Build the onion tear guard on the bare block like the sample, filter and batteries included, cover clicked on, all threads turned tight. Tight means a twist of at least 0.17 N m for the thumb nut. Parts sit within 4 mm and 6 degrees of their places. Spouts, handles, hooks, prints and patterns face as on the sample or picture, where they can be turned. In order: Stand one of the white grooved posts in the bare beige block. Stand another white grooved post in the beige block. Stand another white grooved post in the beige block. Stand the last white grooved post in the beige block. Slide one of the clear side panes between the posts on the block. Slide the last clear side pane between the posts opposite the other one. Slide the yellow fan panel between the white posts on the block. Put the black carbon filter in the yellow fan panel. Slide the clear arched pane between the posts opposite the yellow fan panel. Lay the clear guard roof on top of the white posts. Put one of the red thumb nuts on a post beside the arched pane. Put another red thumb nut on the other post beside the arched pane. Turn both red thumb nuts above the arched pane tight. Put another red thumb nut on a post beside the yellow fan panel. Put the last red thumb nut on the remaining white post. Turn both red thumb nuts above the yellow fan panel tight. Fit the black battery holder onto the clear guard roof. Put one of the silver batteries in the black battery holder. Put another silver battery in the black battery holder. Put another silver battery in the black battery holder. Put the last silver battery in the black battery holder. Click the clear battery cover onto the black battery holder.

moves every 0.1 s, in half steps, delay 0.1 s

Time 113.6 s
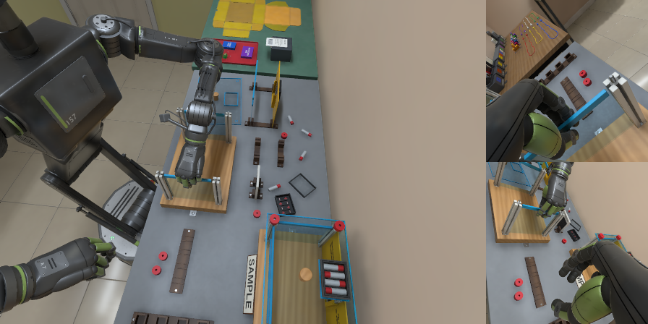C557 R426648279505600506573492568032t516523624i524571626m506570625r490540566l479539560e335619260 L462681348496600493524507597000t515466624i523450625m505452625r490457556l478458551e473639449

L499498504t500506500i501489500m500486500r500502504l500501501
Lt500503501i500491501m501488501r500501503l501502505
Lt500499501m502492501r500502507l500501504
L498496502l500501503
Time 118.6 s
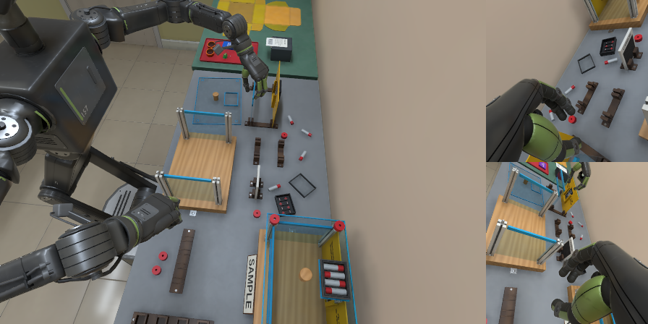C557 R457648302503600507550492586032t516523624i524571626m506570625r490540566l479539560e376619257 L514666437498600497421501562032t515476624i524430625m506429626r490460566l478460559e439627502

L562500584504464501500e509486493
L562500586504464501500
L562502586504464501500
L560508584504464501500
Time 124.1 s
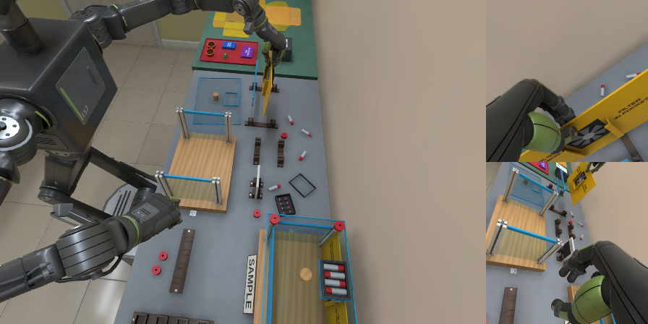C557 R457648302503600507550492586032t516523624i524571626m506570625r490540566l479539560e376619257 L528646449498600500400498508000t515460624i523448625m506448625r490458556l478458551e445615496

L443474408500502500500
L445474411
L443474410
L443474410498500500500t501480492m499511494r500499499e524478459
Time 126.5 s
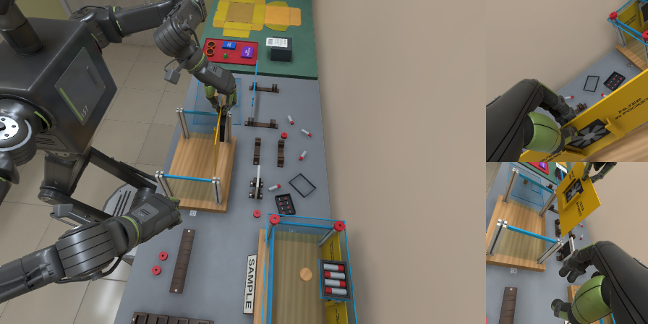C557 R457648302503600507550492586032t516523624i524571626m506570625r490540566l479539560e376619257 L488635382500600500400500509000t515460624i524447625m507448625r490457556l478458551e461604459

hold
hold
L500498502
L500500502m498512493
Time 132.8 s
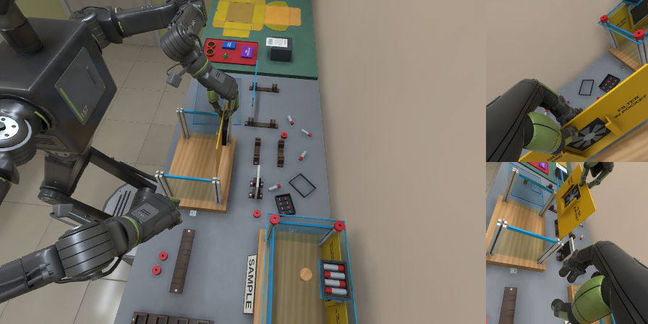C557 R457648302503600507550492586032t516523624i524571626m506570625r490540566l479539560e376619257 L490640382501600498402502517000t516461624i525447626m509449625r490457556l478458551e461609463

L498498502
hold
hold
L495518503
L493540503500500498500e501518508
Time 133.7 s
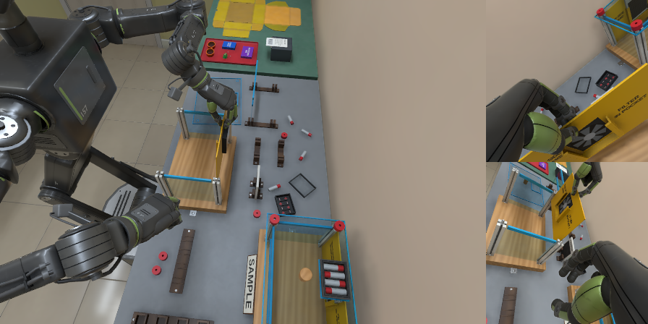C557 R457647302503600507550492586032t516523624i524571626m506570625r490540566l479539560e376619257 L489650382503600497402504518000t516461624i524447625m509449625r490457556l478458551e461614465

L493564503499500496500
L493574503499500496500
L493566503
L491560503500500498500
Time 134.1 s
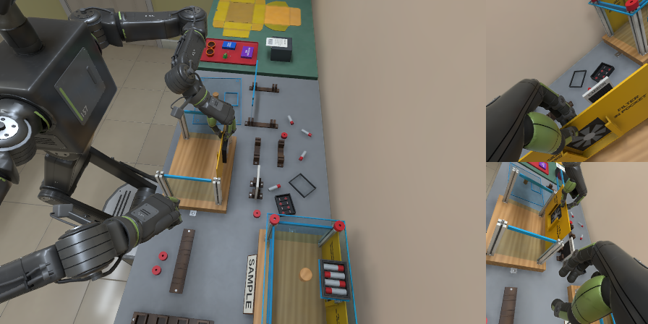C557 R457648302503600507550492586032t516523624i524571626m506570625r490540566l479539560e376619257 L489667382506600497402506517000t516461624i525447626m509449625r490457556l478458551e460622466

L493544503500500498500t501480492i498507497
L495530503
L498518502
L498512502
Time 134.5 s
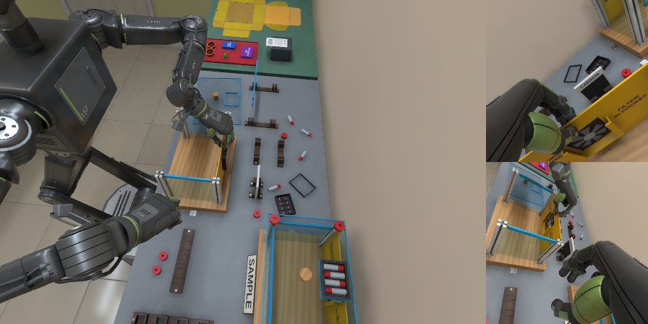C557 R457648302503600507550492586032t516523624i524571626m506570625r490540566l479539560e376619257 L488678383507600497402507517000t516461624i524447625m509449625r490457556l478458551e460629466

L498504502
L497504504
L497504504500500500500
hold
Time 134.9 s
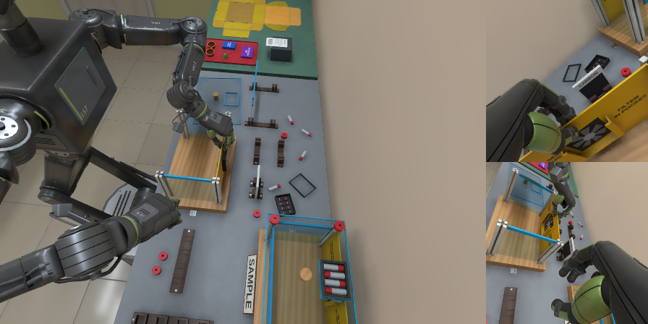C557 R457647302503600507550492586032t516523624i524571626m506570625r490540566l479539560e376619257 L488679382507600497402508517000t516461624i524447625m508449625r490457556l478458551e460630466

Lt501485494i498505498m497510494
L498502502t500495498i499502499m499503498
Lt500501500i500499500m500499500
L497500504t500503500i501497500m501497500
Lt500504500i501495500m501495500
L498498502t500508500i500491500m500488500r500502504l500501502
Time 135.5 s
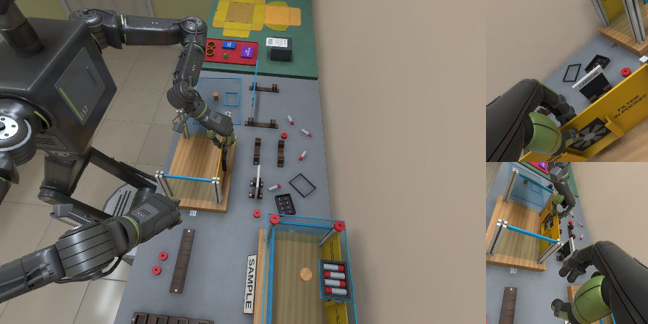C557 R457648302503600507550492586032t516523624i524571626m506570625r490540566l479539560e376619257 L488679383507600497402508517003t516464624i525445625m509447625r490457556l478458551e460630466

L498494502t499505500i499493500m499490500l501502506
Lt499502500m498495500r500502507l500501504
Lr500500504
Lm498501500r500500503l500500502
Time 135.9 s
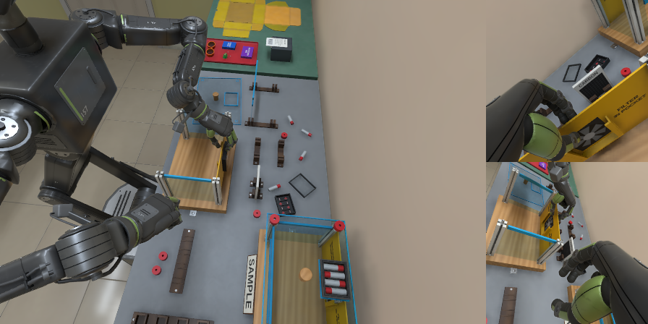C557 R457648302503600507550492586032t516523624i524571626m506570625r490540566l479539560e376619257 L488679382507600497402508517017t515469624i524438625m508437625r490459562l478460556e460630466

Lr500500502
R499498504t499498500i500502500m500503500 L500494502r500500502
R512506516500508500500 L500474502r500500502l501500502
R527514533500516500500 L497450504
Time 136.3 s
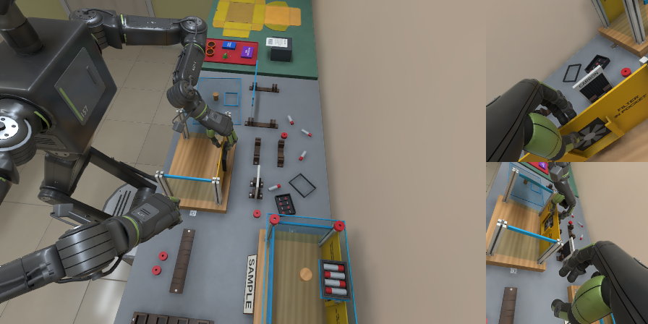C557 R457648302503600507550492586033t515523624i524571626m506571625r490540566l479539560e376619257 L488679382507600497402508517016t515469624i524438625m506438625r490459564l478460558e460629466

R545526551498524502500t500499500 L496438512500504500500r500501501e502460514
R559532566498532502500 L496440528500510500500l500501501
R566534573498536502500 L491442559500520500500
R568534573498536502500 L485448587500530500500
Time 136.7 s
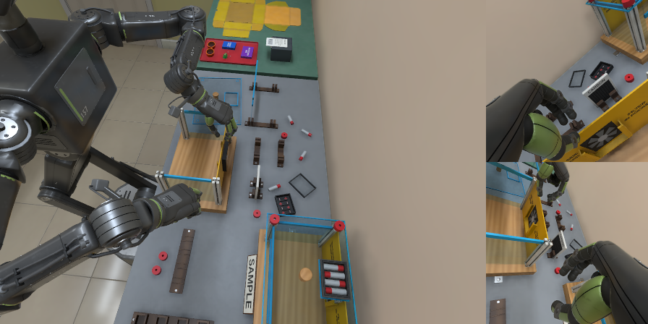C557 R469654313503600505567494574036t515521624i524573626m506573625r490540566l479539560e386624258 L487666386507600497403508523016t515469624i524437625m506438625r490460566l479461560e459623469

R567536575498536502500 L482452604500536500500
R565536575498536500500 L481460608500538500500
R566536571498538500500 L481464610500538500500e407484619
R566536569498538500500 L481466608500538500500e399484606
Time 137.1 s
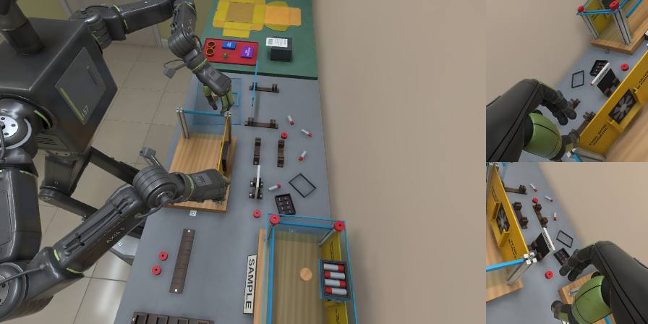C557 R483663329502600503584497554036t515521624i524573626m506573625r490540566l479539560e403631264 L484657408506600495412508547016t515469624i524437625m506438625r490460566l478461560e447618494

R568536569498536502500 L481466608500538500500
R568538569498536502500 L483470609500538500500
R566538569498538502500 L483470611500538500500
R566538569498538500500 L483468611500540500500
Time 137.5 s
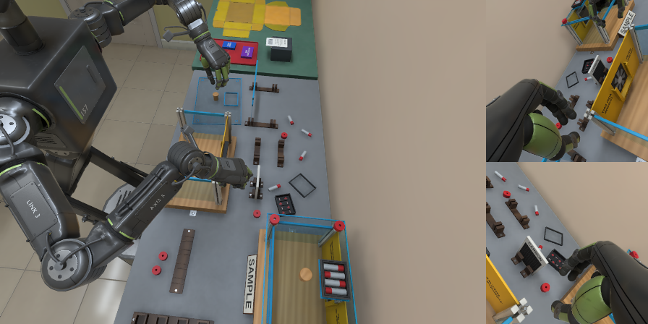C557 R496670342501600501594499533037t515521624i524573626m506573625r490540566l479539560e422637277 L481651428505600493426508567016t515469624i524437625m506438625r490460566l478461560e424616514

R567542567498536500500 L481470608502540498500
R565546565498536502500 L480474606502540498500
R556548557498532502500 L481480600500538500500
R547548548498528502500e541510579 L484490589500534500500
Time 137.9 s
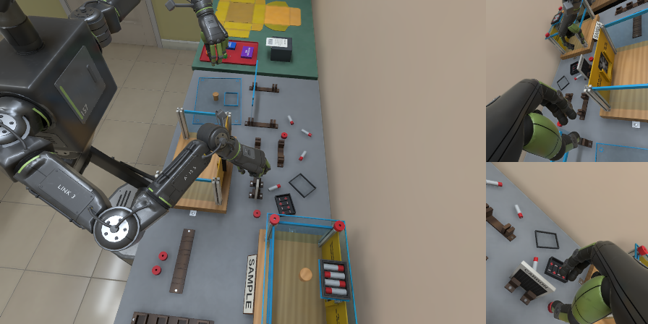C557 R511679357500600499600500507037t515521624i524573626m506573625r490540566l479539560e436642296 L477645452504600492448509585016t515469624i524437625m506438625r490460566l478461560e406615522

R530542527498520500500 L489506561502526500500
R515530510500512500500 L491516533502516500500
R504516501 L495510509502508500500
L496502499
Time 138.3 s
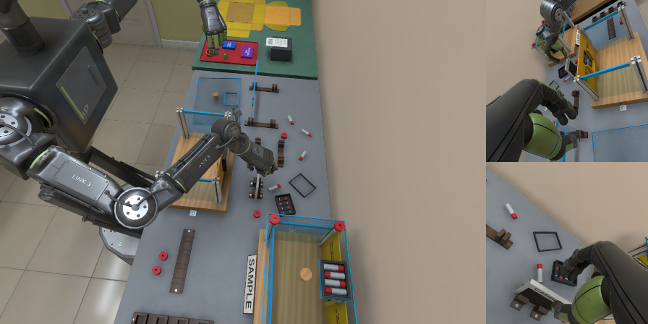C557 R518687364499600498600500492037t515521624i524573626m506573625r490540566l479539560e442645308 L475646467503600491465510593016t515469624i524437625m506438625r490460566l478461560e401616523

hold
hold
hold
hold
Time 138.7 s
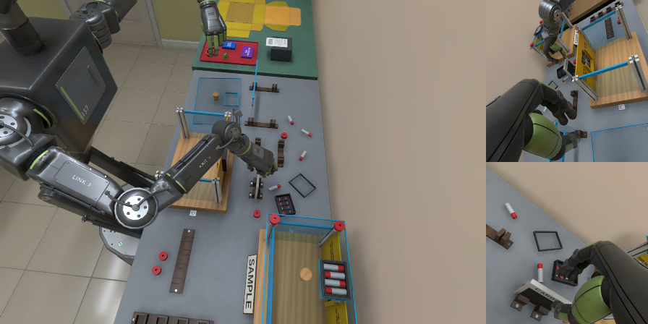C557 R518688364499600498600500492037t515521624i524573626m506573625r490540566l479539560e442645309 L475646467503600491466509594016t515469624i524437625m506438625r490460566l478461560e401616523

L499498496
R499498496 L497498491
hold
hold
hold
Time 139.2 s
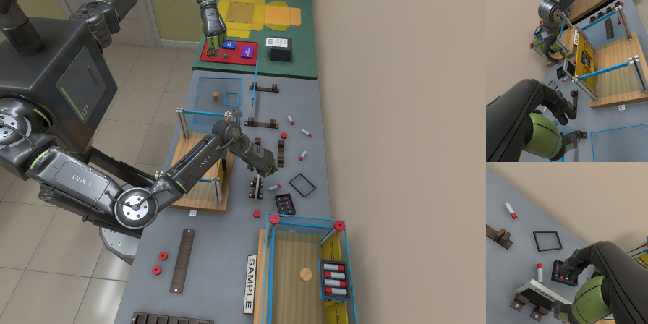C557 R518688364499600498600500492037t515521624i524573626m506573625r490540566l479539560e442645309 L475646466503600491466509594016t515469624i524437625m506438625r490460566l478461560e401616523

R496508497t500505500i500494500m500495500
R498518498
R498528498i500494500m500495500
R498532498t500504500i500494500m500495500
